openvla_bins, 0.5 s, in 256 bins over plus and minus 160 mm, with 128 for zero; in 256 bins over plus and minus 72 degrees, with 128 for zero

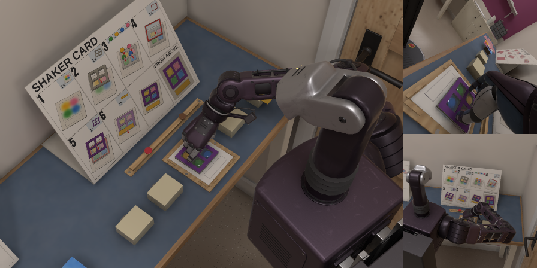R -9 42 1333, -16 45 88, -60 66 -45, 32, tips 13 9 105, 13 70 106, 5 37 62, -8 34 55, -18 33 50. Base. Camera 1150, 0 -57 -82

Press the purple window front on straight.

127 132 134 128 128 129 123 128 128 128 128 128 127 128 128 128 128 128 128 129 128 128 128 128 128
